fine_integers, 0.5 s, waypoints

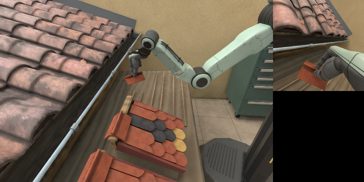R 691 278 1059, 13 12 -98, 83 -55 4, 0, tips 19 44 149, 22 68 151, 8 54 76, -13 52 67. Base. Camera 194 919 1468, 51 -66 -55, -83 -55 -10
69095,27784,105881,-27169,-14600,-2599,0,1889,4427,14868,2162,6777,15053,821,5398,7570,-1347,5211,6713,0,0,0

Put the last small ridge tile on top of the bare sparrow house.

64672,36217,110072,-23624,-19312,-2270,0,2288,5827,14468,2389,5377,14562,817,5309,7614,-1346,5219,6715,23,0,3
